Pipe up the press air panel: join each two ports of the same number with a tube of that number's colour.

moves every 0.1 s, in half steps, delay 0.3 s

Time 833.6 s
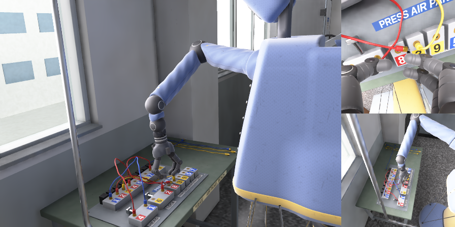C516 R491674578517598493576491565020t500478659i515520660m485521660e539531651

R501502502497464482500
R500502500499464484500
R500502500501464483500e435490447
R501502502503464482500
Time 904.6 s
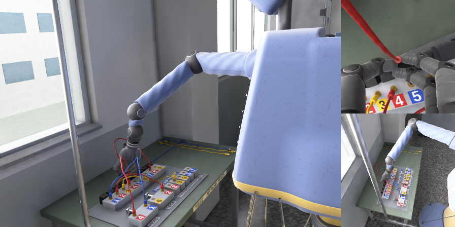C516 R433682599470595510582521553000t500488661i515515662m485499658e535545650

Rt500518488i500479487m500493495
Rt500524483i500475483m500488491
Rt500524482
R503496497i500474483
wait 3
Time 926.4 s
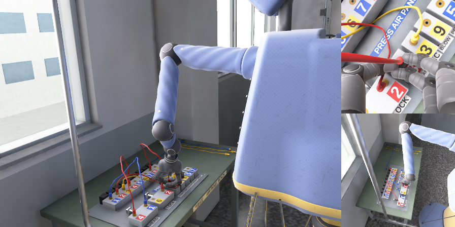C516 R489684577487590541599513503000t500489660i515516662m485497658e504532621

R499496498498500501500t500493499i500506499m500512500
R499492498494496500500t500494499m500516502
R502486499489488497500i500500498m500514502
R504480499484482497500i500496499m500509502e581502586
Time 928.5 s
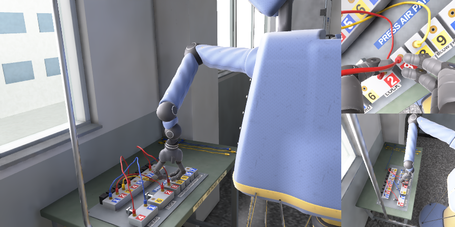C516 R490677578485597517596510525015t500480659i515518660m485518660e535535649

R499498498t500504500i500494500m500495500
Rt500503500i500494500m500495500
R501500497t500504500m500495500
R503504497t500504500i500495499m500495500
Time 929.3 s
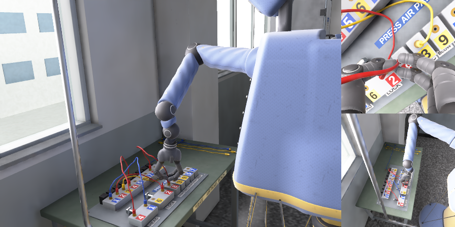C516 R489677578487598515597509525000t500489659i515507660m485507660e536535650

R504528501t500509497i500495497m500495496
R502526499
R500528500t500506500
R502530499t500505501i500496500
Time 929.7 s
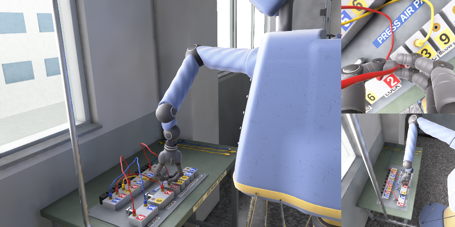C516 R490680578487598515596509525000t500492654i515504657m485504658e536538650

R506526498
hold
hold
R506508498
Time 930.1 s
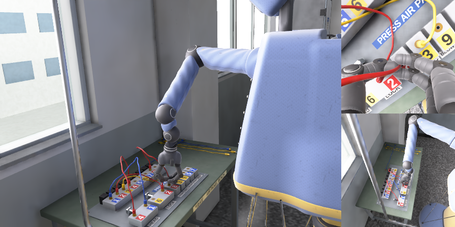C516 R489681578487598515597509525000t500493653i515503656m485503657e536538650

R506492498
R503486497
R503484497
Rt500503499m500496498
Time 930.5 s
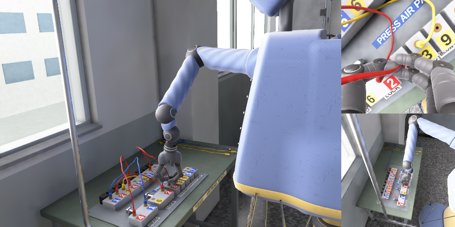C516 R489680578488598514597509525000t500494655i515503658m485504658e536538650

Rt500501500i500497498m500498499
R501492496t500501500i500498498
hold
Ri500497498
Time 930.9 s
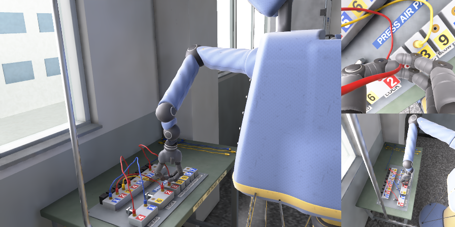C516 R490679578487598514597509525000t500493656i515504660m485504659e537537650

hold
R501492496
R501490496
R501490496
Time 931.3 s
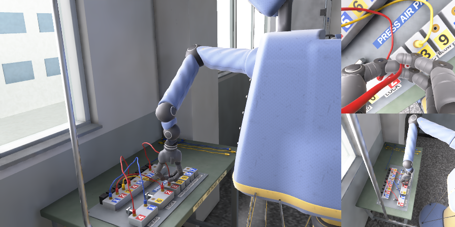C516 R490679578487598514597509525000t500493657i515505661m485505660e537537650

Re505494503
hold
hold
hold
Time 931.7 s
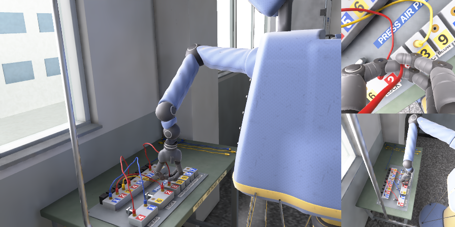C516 R489678578487598514597509525000t500493657i515504660m485505660e536536650

hold
Rt500499500i500500499m500500499
Rt500493501i500508500m500507500
Rt500487501i500515500m500514500
Rt500487502i500516501m500514501
Ri500514501
hold
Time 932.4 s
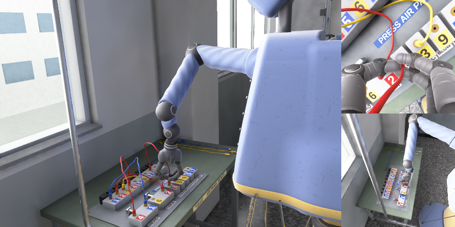C516 R489678578487598514597509525000t500489657i515507659m485508659e536535650

Ri500502500m500502500
Rt500499500i500499500
hold
hold
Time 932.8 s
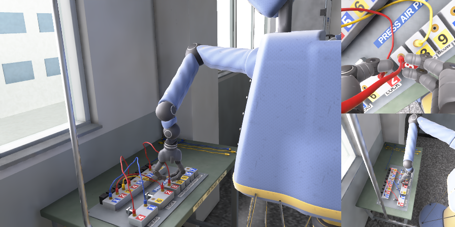C516 R490678578487598514597509525020t500479659i515522660m485520660e536535650

hold
hold
R507488489
R518474478
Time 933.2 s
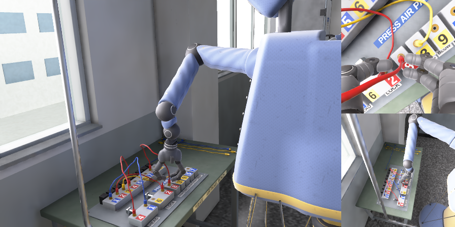C516 R490678578487598514597509525020t500478659i515521660m485520660e536535650

R535456458
R551444440503500501500e472464477
R566436456503504501500e488456487
R580436488499510498500e530456516
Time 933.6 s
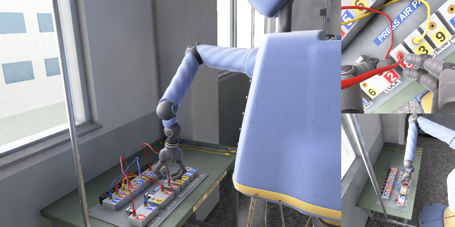C516 R492674575487598514597509525020t500478659i515521660m485520660e535532649

R577450526494514495500e576450541
R566468559491516492500e615462561
R554476573491516492500e641482569
R543480579491518492500e652494566
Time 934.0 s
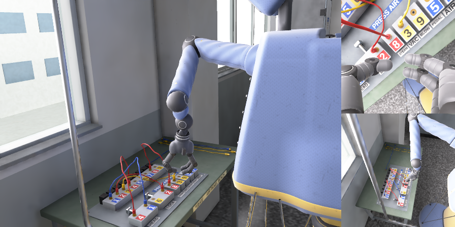C516 R508661569487598515598510520020t500478659i515521660m485521660e539521650

R534482577489518493500e651498556
R526482582489520493500e649502548
R511486597490524495500e646510538
R501490611490528495500e640516528
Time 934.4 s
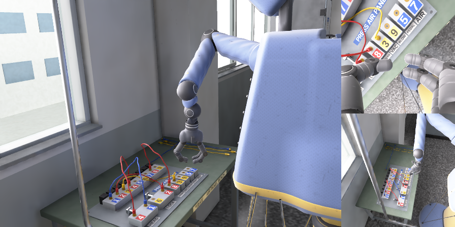C516 R519656586494599509600506507020t500478659i515521660m485521660e571518664

R491492620488530495500e624528520
R482494625488530495500e610556518
R476494625488530495500e581552511
R471498622488534495500e552530505
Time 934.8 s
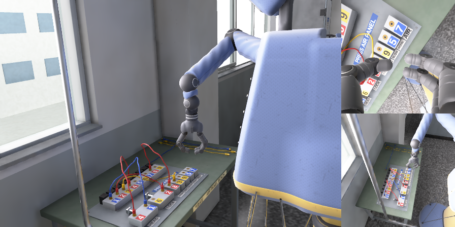C516 R521654609499600501599501487020t500478659i515521660m485521660e601522670

R450496616489536499500e513512502
R435502606490536501500e482508502
R415510589492538500500e452508500
R398514576494540502500e428514497
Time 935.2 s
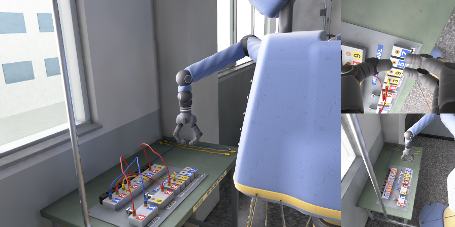C516 R515653637501599489593495462020t500478659i515521660m485521660e612529672

R388514564496538501500e417518494
R386516556497538503500e412518492
R390528549494536506500
R399540544492532507500
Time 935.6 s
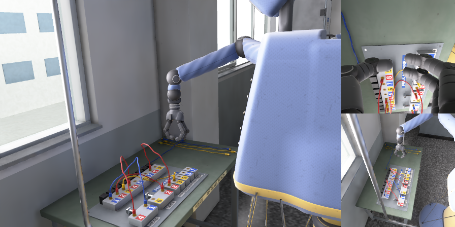C516 R495656657497598481578490438020t500478659i515521660m485521660e597531671

R423564534488526508500
R440578523483520514500
R462588514482514516500
R478586509482510516500
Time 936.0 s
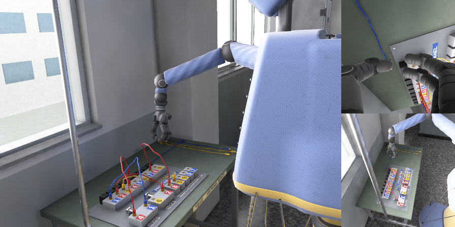C516 R471664668490596475560486421020t500478659i515521660m485521660e581539669

R486568502487506512500e486560494
R489548499492504509500e485542492
R492522494495502506500
R500508492
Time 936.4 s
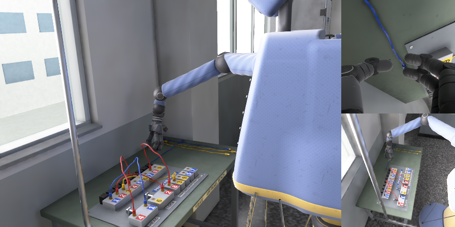C516 R464682672478590463553479418020t500478659i515521660m485521660e577554668

hold
hold
hold
hold
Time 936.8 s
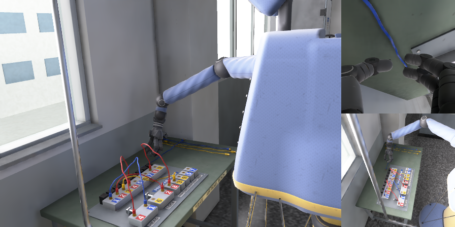C516 R462687672475588460553478418020t500478659i515521660m485521660e577556668

R499498496
R499500496
hold
hold
hold
